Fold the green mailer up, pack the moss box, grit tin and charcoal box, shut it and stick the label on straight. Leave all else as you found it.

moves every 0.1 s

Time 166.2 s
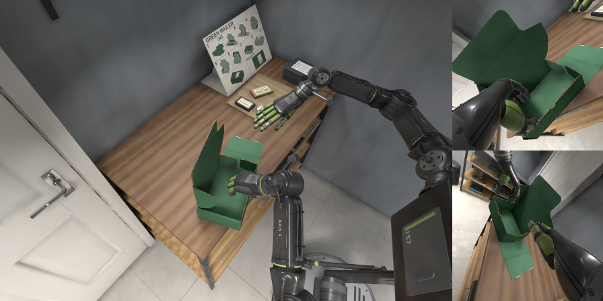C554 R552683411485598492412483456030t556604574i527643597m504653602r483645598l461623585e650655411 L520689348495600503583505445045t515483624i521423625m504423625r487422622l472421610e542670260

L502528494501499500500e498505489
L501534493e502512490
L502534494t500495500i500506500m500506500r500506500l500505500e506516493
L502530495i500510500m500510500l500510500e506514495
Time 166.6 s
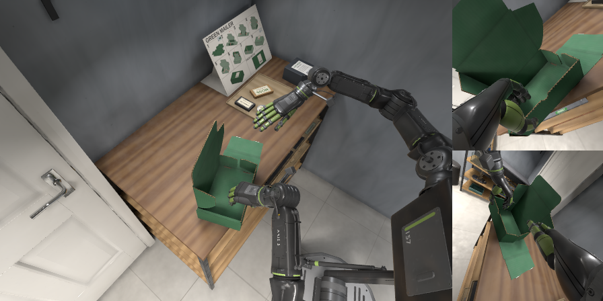C554 R552683411485598492412483456030t556604574i527643597m504653602r483645598l461623585e650655411 L521704346496600503584505446039t515480624i521427625m504426625r487426622l472424610e542674255

L502524497t500495500i500505500m500505500r500506500
L501518498t500496500i500505500m500505500r500506500l500504500
L501514498t500496500i500505500m500505500r500506500l500506500
L501510498t499496500r500506500
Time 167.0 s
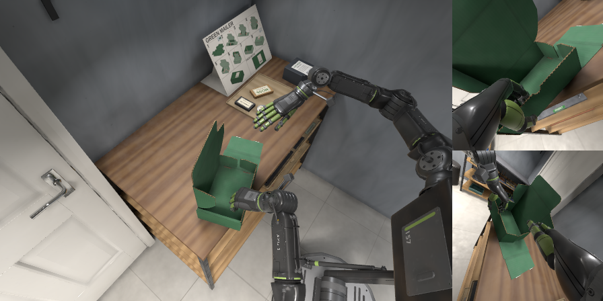C554 R552683411485598492412483456030t556604574i527643597m504653602r483645598l461623585e650655411 L521712346496600503584506446026t516475625i521434625m504434625r487433622l472433610e544678253

L501507498t499495500i500505500m500505500r500506500l500506500
Lt500495500i500505500m500505500r500506500l501506500
L500500499t500495500i500505500m500505500r500506499l501506500
Lt500495500i500505500m500505500r500506499l500506500
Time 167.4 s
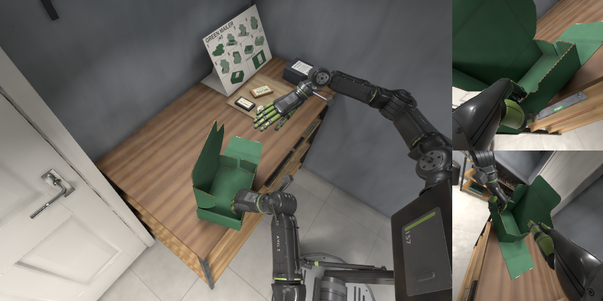C554 R552683411485598492412483456030t556604574i527643597m504653602r483645598l461623585e650655411 L521714346495600503584506446014t515469625i521440625m504440625r487441622l473440610e545679253

Lt500495500i500505500m500505500r500506500l500506499
Lt500495500i500505500m500505500r500505500l500506499
Lt500495500i500506500m500505500r500505500l500504500
Li500506500m500505500
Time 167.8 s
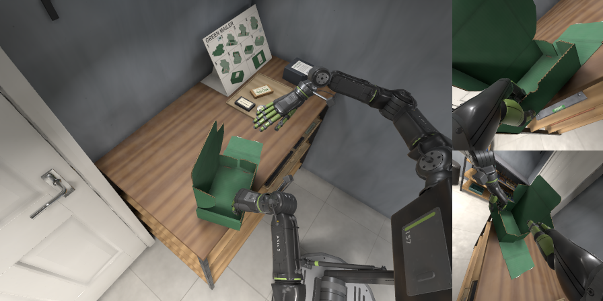C554 R552683411485598492412483456030t556604574i527643597m504653602r483645598l461623585e650655411 L521714346495600503584506446003t515464625i521446626m504446625r487448622l472447609e545679253

Lt500495498i500502499m500501499r500504500l500502500
Lt502479491i499510494m500503497
Lt505465481i498518489m500507495
Lt506461477i498523486m501508495
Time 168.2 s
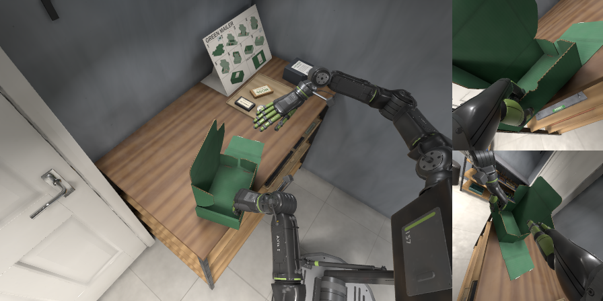C554 R552683411485598492412483456030t556604574i527643597m504653602r483645598l461623585e650655411 L521714346495600503584506446000t516459623i523446625m504449623r487451622l472448609e545679253

Lt505465479m501508496
Lt504465480i496525487m501510495r502506497l500501500
Lr502507497
Lr501506497
hold
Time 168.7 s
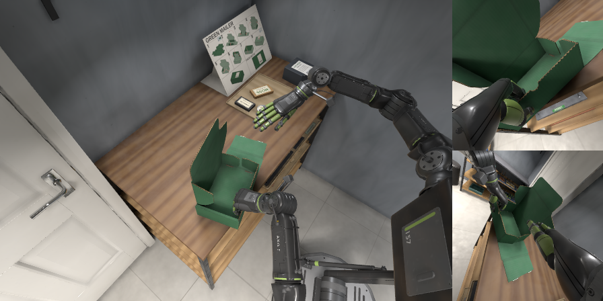C554 R552683411485598492412483456030t556604574i527643597m504653602r483645598l461623585e650655411 L521714346495600503584506446000t516459623i522446625m505449624r488452621l472449609e545679253

hold
hold
L500498497
L500498496
hold
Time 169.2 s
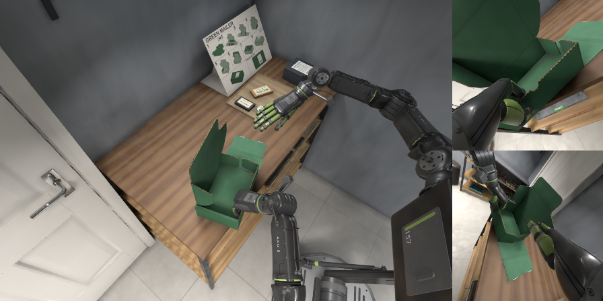C554 R552683411485598492412483456030t556604574i527643597m504653602r483645598l461623585e650655411 L521713345495600503584506446000t516459623i522446625m505449624r487452621l472449609e545679253

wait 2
Rt503499501i499499502m500499501
Rt516486507i496492509m499482515r500494506l500499501
Rt522460525i492478519m499436523r502458523l501486511 Lt503466480
Rt506432540i490469522m501402494r505413508l509444517
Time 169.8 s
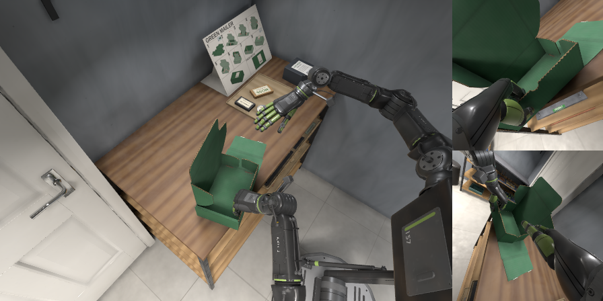C554 R552683411485598492412483456027t571589584i523634607m503627621r483631609l461618589e650655411 L521713345495600503584506446000t516459623i522446625m505449624r487452621l472449609e545679253

Rt467414542i493472516m503417458r507408464l517422488
Rt444425525i497483508r505445446l515438462
Rt454454507i498493503m500491474l513476463
Rt476477497m500499491l504499483
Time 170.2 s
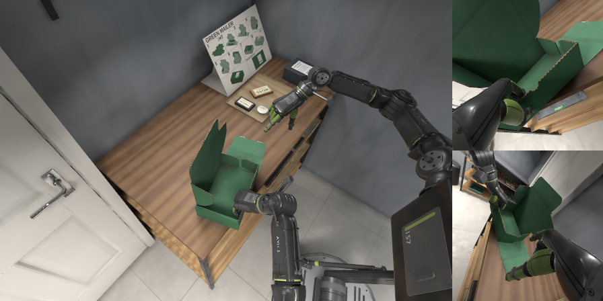C554 R552683411485598492412483456063t527497626i516607623m506544579r490541569l478539566e650655411 L521713345495600503584506446000t516459623i522446625m505449624r487452621l472449609e545679253

Rt488491497l500501495 Lt503466481i497525486m500511494r501506497
Rl501500497
R502499498t496507501i500495501
R506503497499500502500t499518502i500488502e512492500 L500498498r501504498
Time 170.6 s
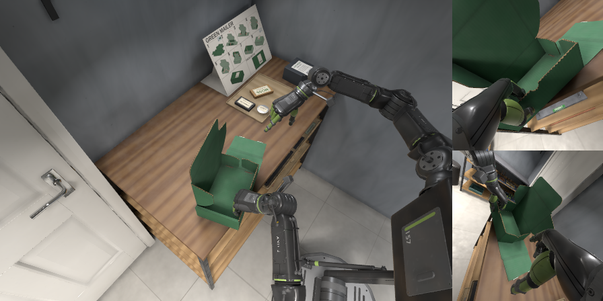C554 R552683411485598492412483456069t516490623i515604624m506544575r490540566l479539560e651655411 L521713345495600503584506446000t517459623i521447625m508449623r487453621l472449609e545679253

R511506495499501504500i500486501e523478501 L500497498500501500500
R513508492499502505500t500512500i500487500e525474500 L500496498500502500500
R511508490498502505500t500511500i500488500e517499496 L500496498500503500500
R512509492498502504500t500506499i500489500e515528490 L499497497500503500500m497512493
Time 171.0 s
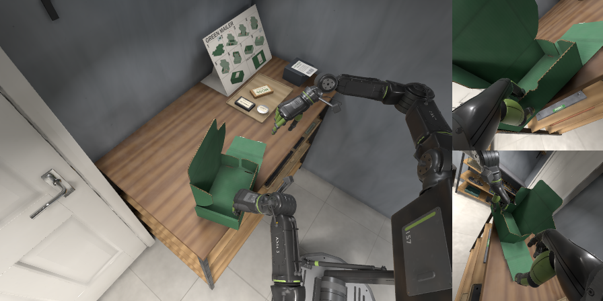C554 R556686408478597491412476458041t515509625i515586625m506544575r490540566l479539560e660648410 L521712345496600503582506443000t517459623i521446625m508449623r487453621l472449609e544679252

R516512493498503504500t500505500i500494500e518542484 L498498497500503500500
R524518489497504508500t500503500i500496500l500500499 L496497496500507500500
R532525484496506511500t500516498i501486498m501500497r500500498l500500498 L494498494500512500500t503466481m502509495
R537529482496507512500t500504500i500494500m500500499r500500499l500500499 L494499492500515500500
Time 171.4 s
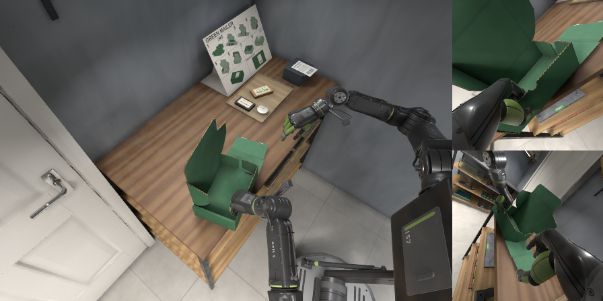C554 R565695404466593488414464465028t515518624i515576625m506544574r490540566l478539559e672671398 L519712344496600504575505435000t516459623i521446625m503450623r487454621l472449609e543678248

R537529481496506513500t500497500i500503500m500500501r500500501 L493498492500515499500
R535529480496506513500r500500501l501500501 L492498493501515499500
R534529481496506512500m500500501 L491499495501514500500
R534530481495506512500e520525435 L490499495500514500500
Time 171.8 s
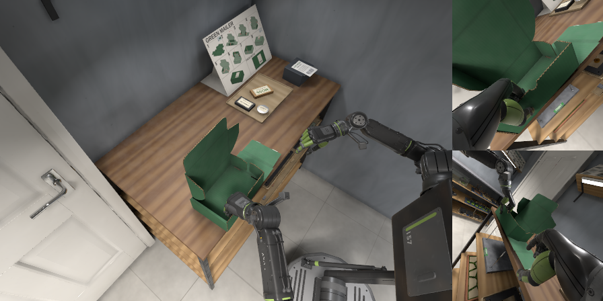C554 R581707396447584487419446477031t515515624i515578625m506544575r490540566l479539560e687689371 L515712341497600505559506419000t516459623i521446625m504450623r487454621l472449609e540676243

R532528482495505512500t500499500e513520439 L491499496500515500500
R520517488497503508500e506511463 L491499495500515500500
R506505495 L491499496500514500500
R500500499 L491498497500514499500t502467482i498526486m501510494r501502499
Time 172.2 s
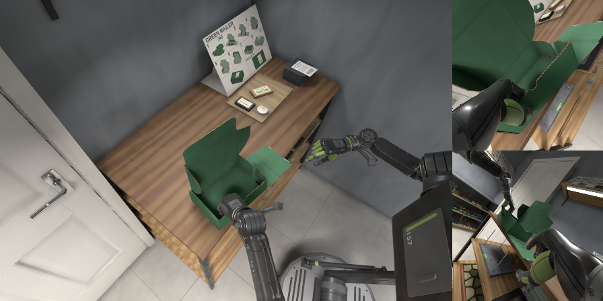C554 R589715391436576486426435484032t515514624i515579625m506544575r490540566l479539560e690694354 L511712340498600505539505408000t516459623i521446625m504450623r487454621l472449609e538673240

L491498497500515499500
L490498497501515500500
L491499497501514501500
L493500498500511500500m498511493r501503498
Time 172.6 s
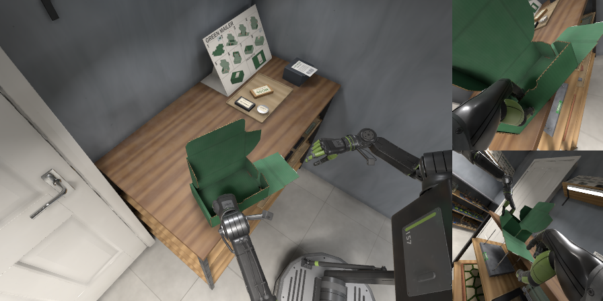C554 R589715392437576486426435484032t515514624i515579625m506544575r490540566l479539560e690694354 L507712339499600506518506402000t517459623i521446625m507450623r488454620l472449609e537670241

L496501499500507500500
L499501499500504500500
Le499497500
hold
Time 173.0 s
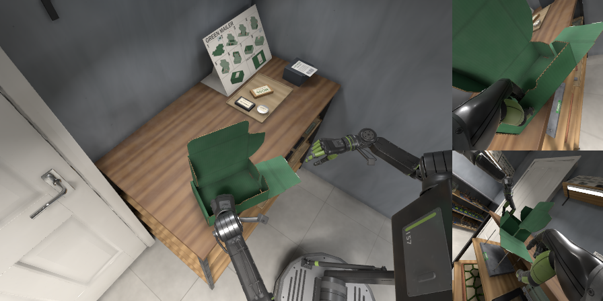C554 R589715392437576486425435484032t515514624i515579625m506544575r490540566l479539560e690694354 L506713339500600506511506401000t517459623i521446625m506450623r489455620l472449609e536669243

hold
hold
hold
R500499498 L500499499
hold
